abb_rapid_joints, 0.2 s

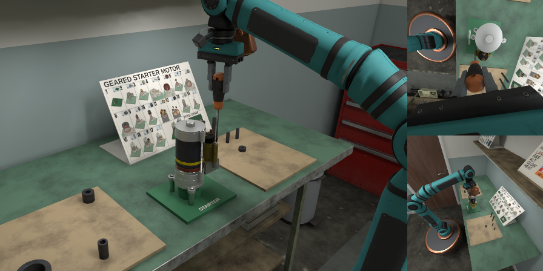R joints 6 -9 83 0 106 75, 527 -50 344, -1 0 -100, 99 16 -1, 31. Base. Camera 8 739 654, 52 -73 -44, -80 -59 4
MoveAbsJ [6.0,-8.8,82.7,-0.2,106.5,74.7], vmax, fine, tool0;
g_MoveTo 31.2;
Set_base [0.0,0.0,0.0];

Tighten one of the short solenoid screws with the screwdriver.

MoveAbsJ [6.0,-9.0,82.9,-0.2,106.2,43.1], vmax, fine, tool0;
g_MoveTo 21.6;
Set_base [0.0,-0.2,0.0];
